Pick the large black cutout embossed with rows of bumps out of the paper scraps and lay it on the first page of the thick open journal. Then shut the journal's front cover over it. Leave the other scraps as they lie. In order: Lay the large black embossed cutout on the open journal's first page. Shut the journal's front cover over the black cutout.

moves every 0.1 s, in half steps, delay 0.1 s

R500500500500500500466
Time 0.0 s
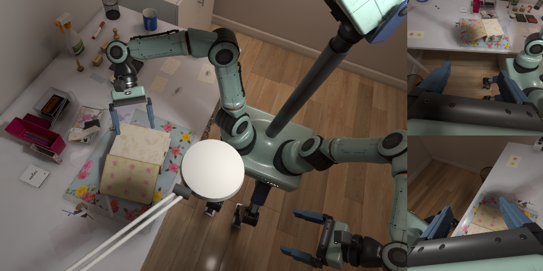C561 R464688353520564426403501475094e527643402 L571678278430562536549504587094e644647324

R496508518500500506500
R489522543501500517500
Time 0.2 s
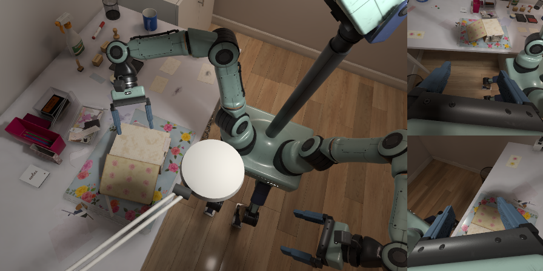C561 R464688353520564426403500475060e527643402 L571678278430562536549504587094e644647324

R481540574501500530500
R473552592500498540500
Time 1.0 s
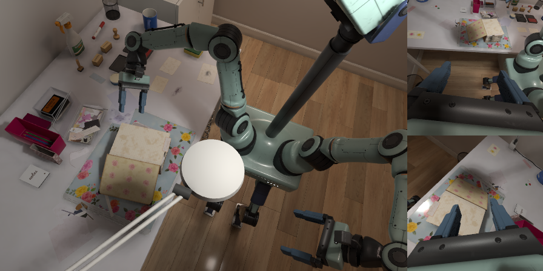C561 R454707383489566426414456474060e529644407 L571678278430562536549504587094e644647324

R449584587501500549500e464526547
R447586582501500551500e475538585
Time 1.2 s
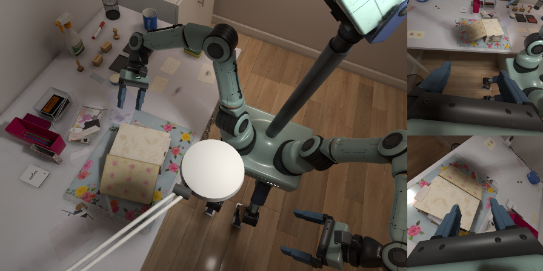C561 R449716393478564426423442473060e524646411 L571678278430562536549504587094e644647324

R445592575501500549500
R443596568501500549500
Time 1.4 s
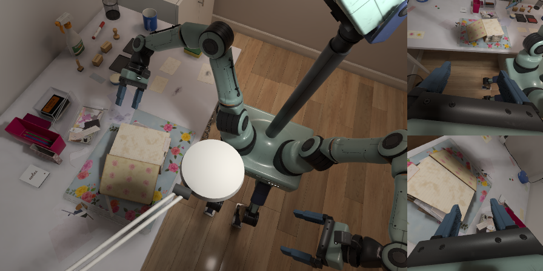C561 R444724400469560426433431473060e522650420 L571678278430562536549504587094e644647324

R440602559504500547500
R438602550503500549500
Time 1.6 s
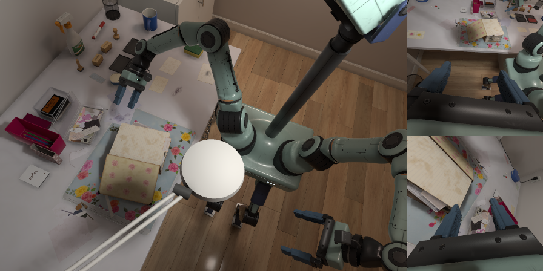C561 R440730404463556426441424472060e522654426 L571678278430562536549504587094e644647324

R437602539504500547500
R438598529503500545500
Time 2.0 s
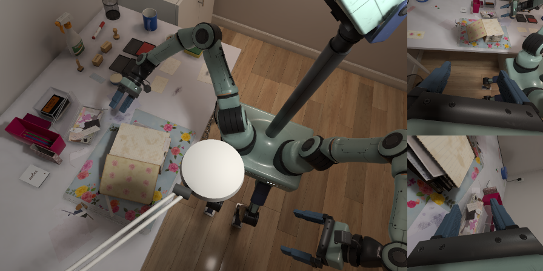C561 R428750411448543426467410471060e518679451 L571678278430562536549504587094e644647324

R468550507501500523500
R482524503
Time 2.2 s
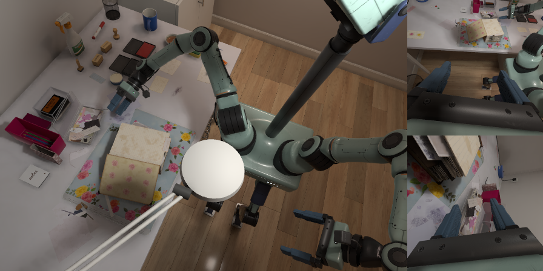C561 R426754412445539426474408470060e518684454 L571678278430562536549504587094e644647324

hold
hold
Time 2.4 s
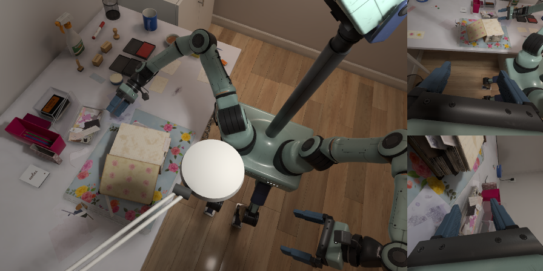C561 R424756412444538426477407470060e517689456 L571678278430562536549504587094e644647324

R496500499
R483508493
R467516485
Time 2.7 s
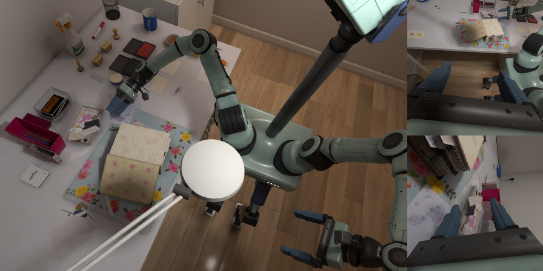C561 R424756412444538427477407470060e517690456 L571678278430562536549504587094e644647324

R453524477
R448526471
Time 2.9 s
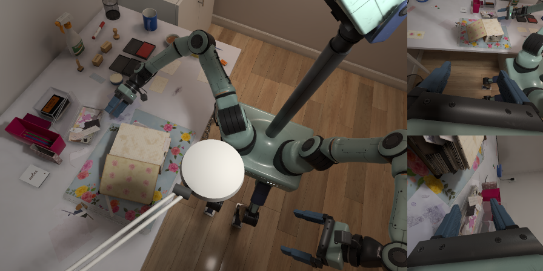C561 R422757411444538426477407470060e515691456 L571678278430562536549504587094e644647324

R451526468
R458524466
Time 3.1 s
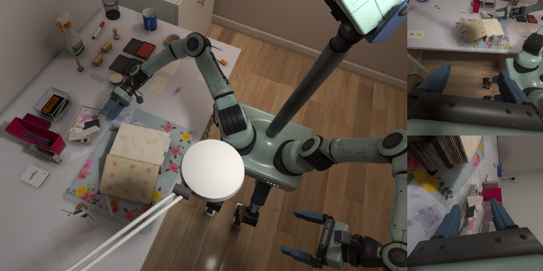C561 R416760408444538426477407470060e509696454 L571678278430562536549504587094e644647324

R468520469e468522488
R476516471e475514488
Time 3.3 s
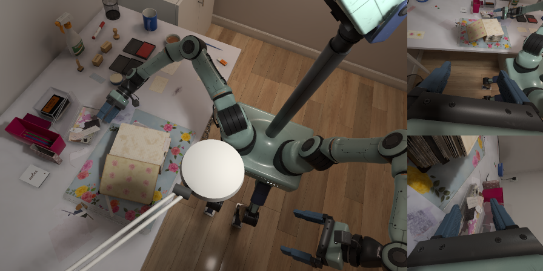C561 R413762406444538426477407470060e507697454 L571678278430562536549504587094e644647324

R482510478e482508490
R486508483e485510493
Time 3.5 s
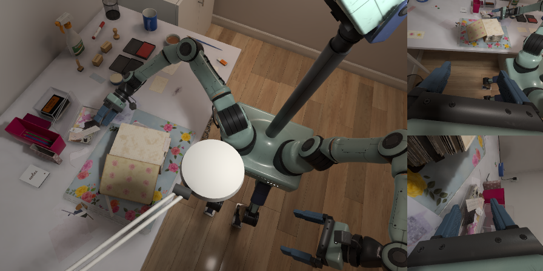C561 R410764402444538426477407470060e504699452 L571678278430562536549504587094e644647324

R492504491e490508497
Re494504498
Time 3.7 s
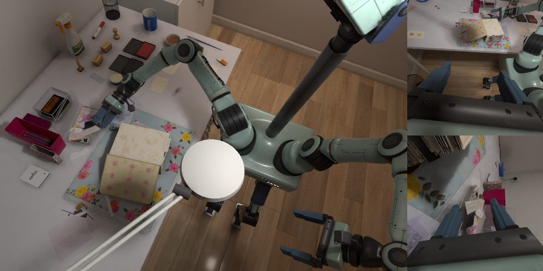C561 R409764401444538427477407470060e503699452 L571678278430562536549504587094e644647324

hold
hold
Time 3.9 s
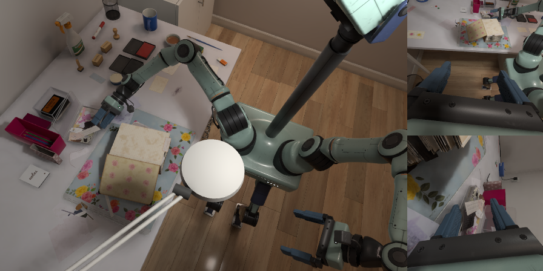C561 R409765401444538426477407470060e503700452 L571678278430562536549504587094e644647324

R500500500500500500460
R500500500500500500460
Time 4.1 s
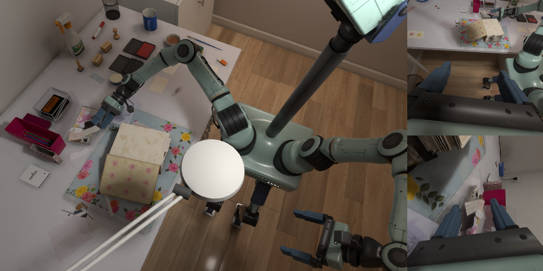C561 R409765401444538426477407470060e503700452 L571678278430562536549504587094e644647324

R500500500500500500468
hold
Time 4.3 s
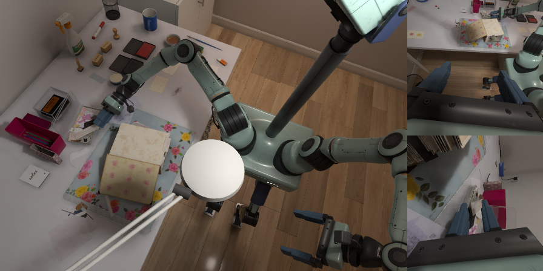C561 R409765401444538427477407470011e503700452 L571678278430562536549504587094e644647324

hold
hold
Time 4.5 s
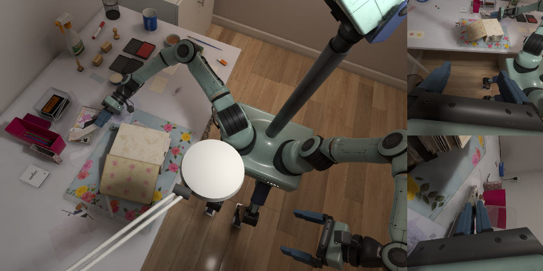C561 R409765401444538426477407470011e503700452 L571678278430562536549504587094e644647324

R500500500500500500497
hold
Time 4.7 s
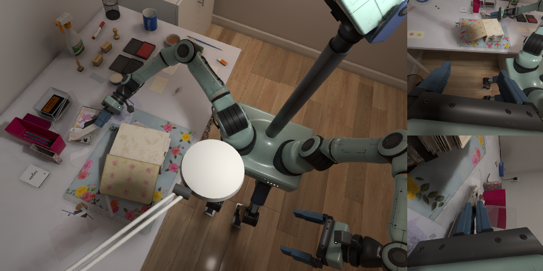C561 R409765401444538426477407470006e503700452 L571678278430562536549504587094e644647324

R500500500500500500497
hold
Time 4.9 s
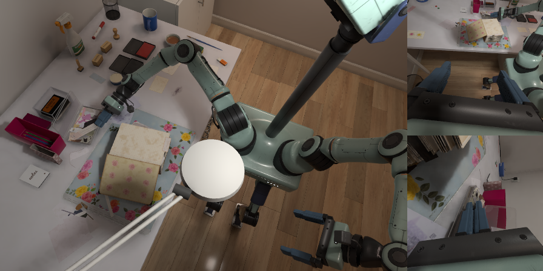C561 R409765401444538426477407470000e503700452 L571678278430562536549504587094e644647324

hold
hold
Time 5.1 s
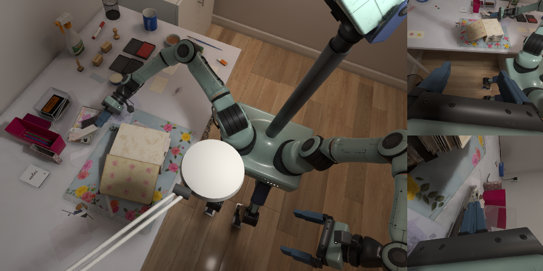C561 R409765401444538426477407470000e503700452 L571678278430562536549504587094e644647324

hold
hold
R509494511
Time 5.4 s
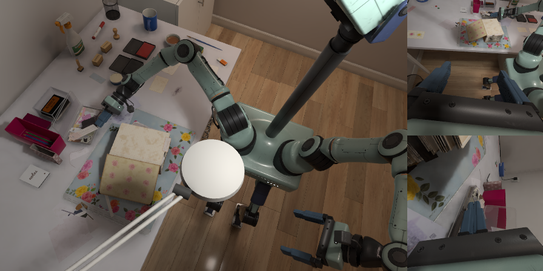C561 R409765401444538426477407470000e503700452 L571678278430562536549504587094e644647324

R521490526
R534486540
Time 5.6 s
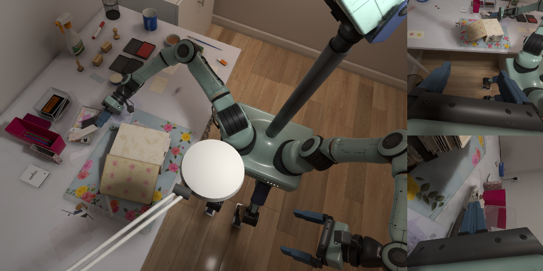C561 R410764401444538427477407470000e504699452 L571678278430562536549504587094e644647324

R541486549
R548482555
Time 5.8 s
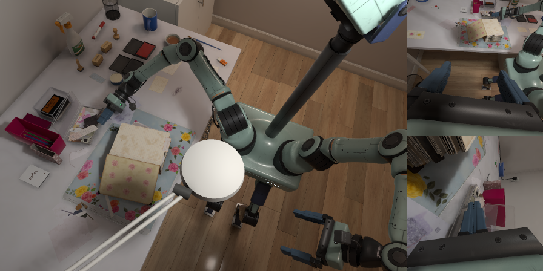C561 R412763404444538427477407470000e506698453 L571678278430562536549504587094e644647324

R552474554
R558446535502494501500e546440500
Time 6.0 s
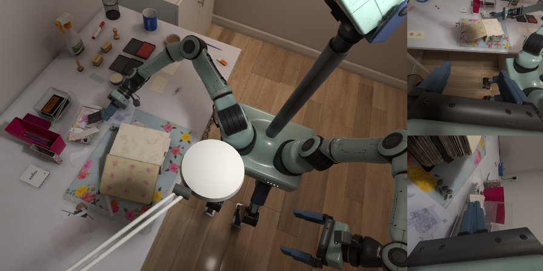C561 R416762409444538427477407470000e510696455 L571678278430562536549504587094e644647324

R563420505504486499500
R570406472509478497500
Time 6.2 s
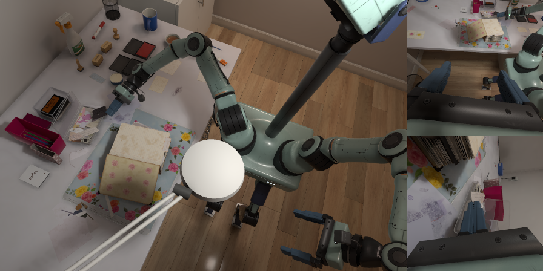C561 R422757413445538426477408469000e516688455 L571678278430562536549504587094e644647324

R578412447510472495500
R585428430513470493500
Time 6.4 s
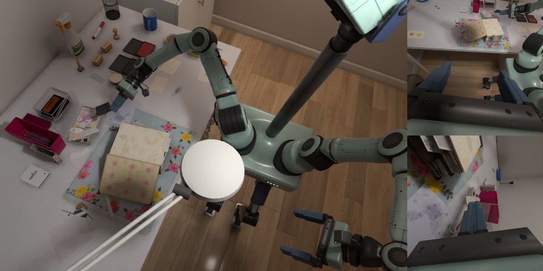C561 R428748411450541424478409465000e519678451 L571678278430562536549504587094e644647324

R592442420513468493500
R598460416513468493500
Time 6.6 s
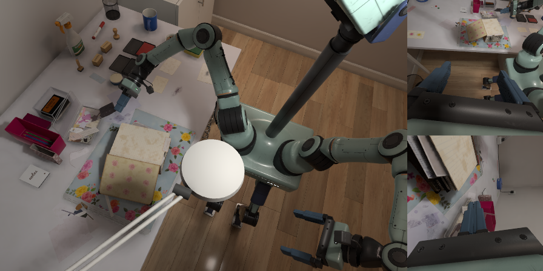C561 R436742404458545421480411460000e522670446 L571678278430562536549504587094e644647324

R605476414513466493500e526432443
R604496417510468495500e522446450
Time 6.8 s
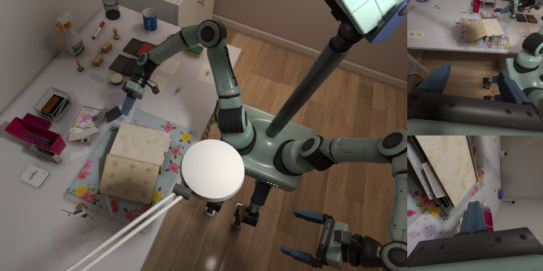C561 R443739399464548420482412456000e524666444 L571678278430562536549504587094e644647324

R602512423510470495500
R588528435506480495500
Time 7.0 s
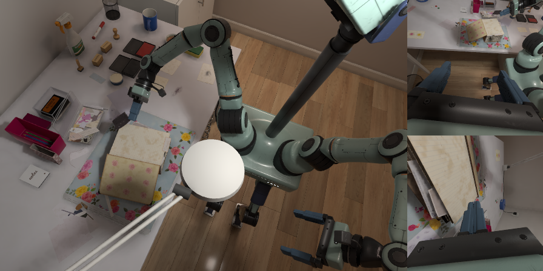C561 R454738389475552418486415450000e527659437 L571678278430562536549504587094e644647324

R569538448503488497500
R544542468
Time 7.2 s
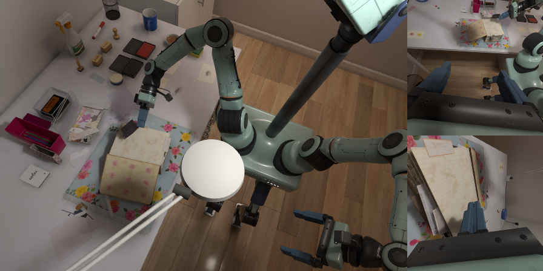C561 R460740385480554418487416447000e528658436 L571678278430562536549504587094e644647324

R524538483500498500500
R511526493
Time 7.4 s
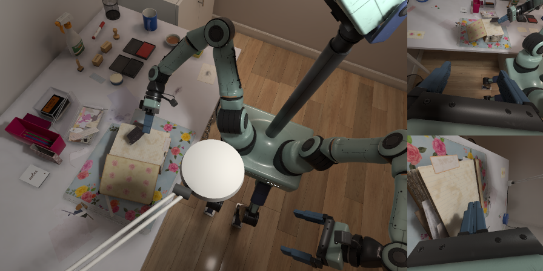C561 R465744381482554418488416447000e528659437 L571678278430562536549504587094e644647324

hold
hold
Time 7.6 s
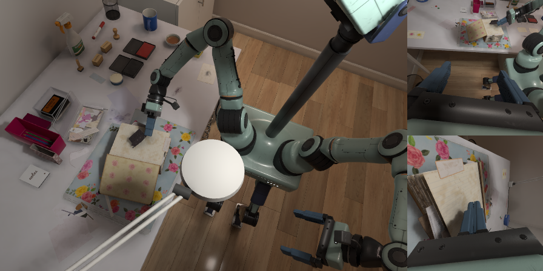C561 R466747380482554418488416447000e527661439 L571678278430562536549504587094e644647324

hold
R500500500500500500540
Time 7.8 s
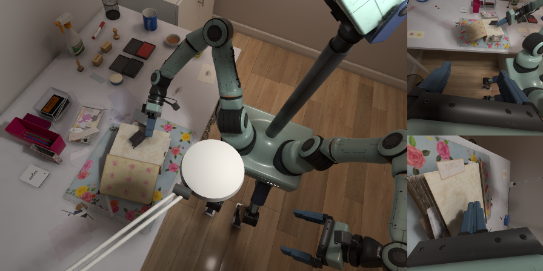C561 R466747380482554418488416447000e527661439 L571678278430562536549504587094e644647324

R500500500500500500540
R500500500500500500533
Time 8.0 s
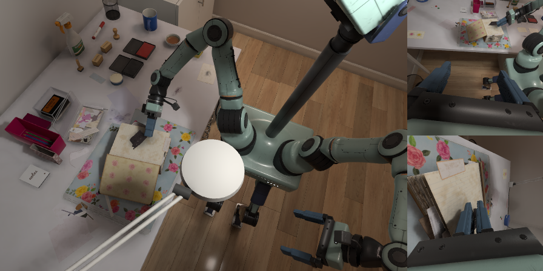C561 R466747380482554418488416447040e527661439 L571678278430562536549504587094e644647324

hold
R501500503
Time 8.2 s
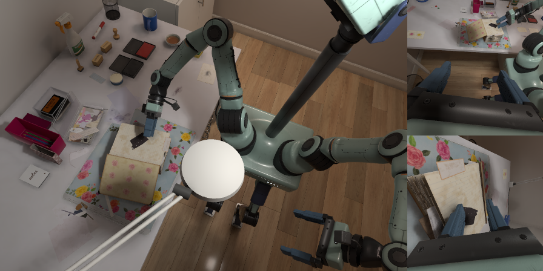C561 R466747380482554418488416447044e527661439 L571678278430562536549504587094e644647324

R502500515
R505498531
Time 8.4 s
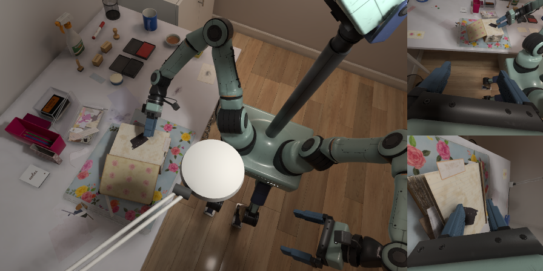C561 R467747381482554418488416447044e528661439 L571678278430562536549504587094e644647324

R511492552
R516484568
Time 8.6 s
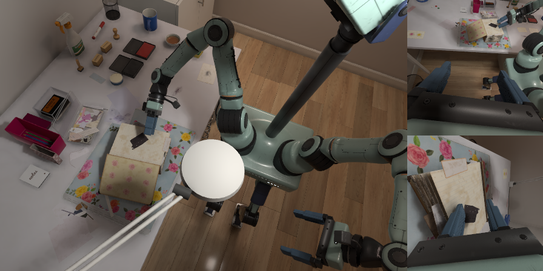C561 R467747383482554418488416447044e528661439 L571678278430562536549504587094e644647324

R519472586
R521462599
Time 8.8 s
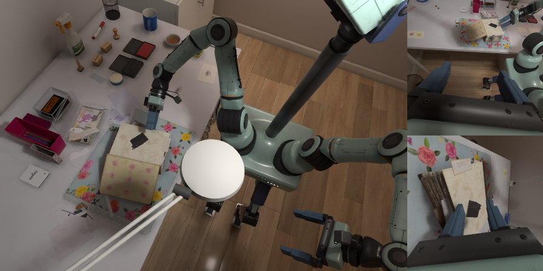C561 R469744392482554418488416447044e532660440 L571678278430562536549504587094e644647324

R523454608
R525450613e535490496
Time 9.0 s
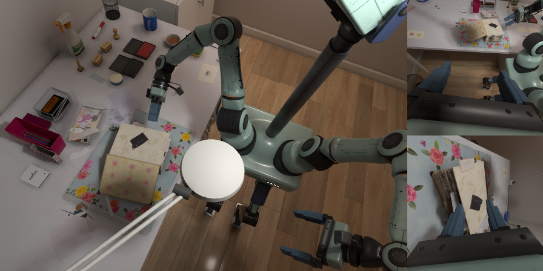C561 R471741401482554418488416447044e536659439 L571678278430562536549504587094e644647324

R524448608
R522452603
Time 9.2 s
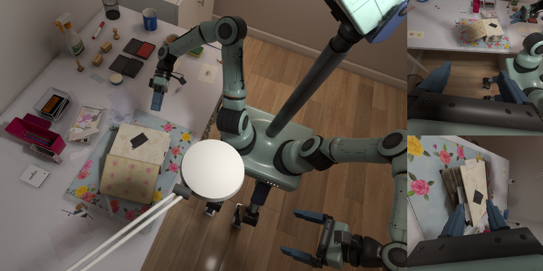C561 R472737409482554418488416447044e538658439 L571678278430562536549504587094e644647324

R520460590
R516470574
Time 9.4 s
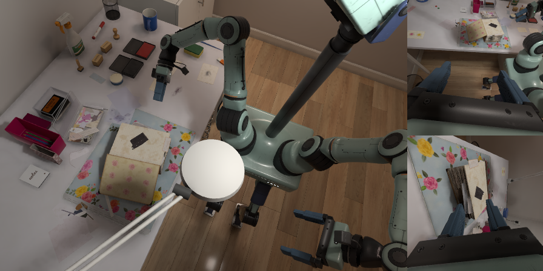C561 R474733418482554418488416447044e540658439 L571678278430562536549504587094e644647324

R511480545
R504492520
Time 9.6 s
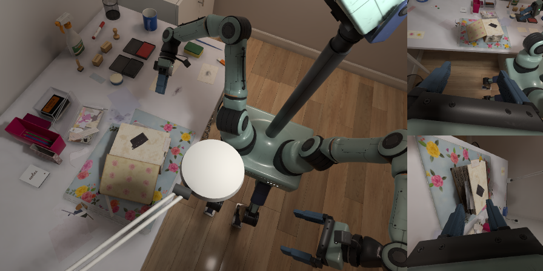C561 R476730425482554418488416447044e542659441 L571678278430562536549504587094e644647324

R501498504
hold
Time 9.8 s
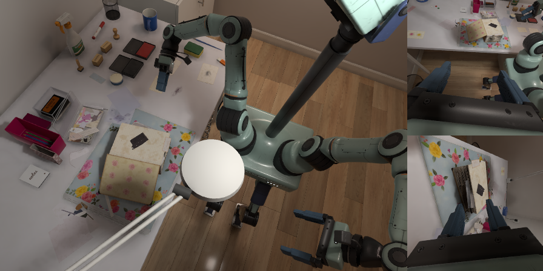C561 R476729426482554418488416447044e542659441 L571678278430562536549504587094e644647324

hold
L498502499
L485508500
L463522499501504503500
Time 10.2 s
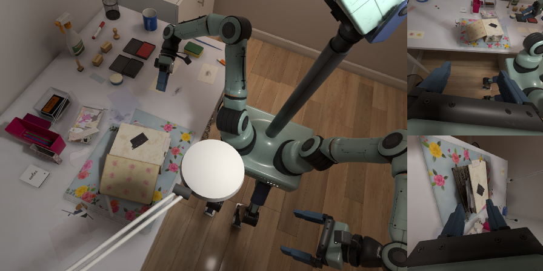C561 R476729426482554418488416447044e542659441 L571678278430562536549504587094e644647324

L433538500501506503500
L403558501503508505500
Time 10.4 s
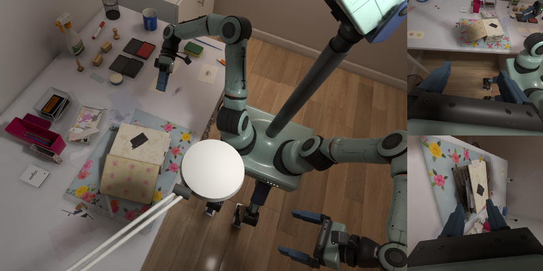C561 R476729426482554418488416447044e542659441 L568679278430562537549504587094e643647323

L376576509503510505500
L354594523504510508500
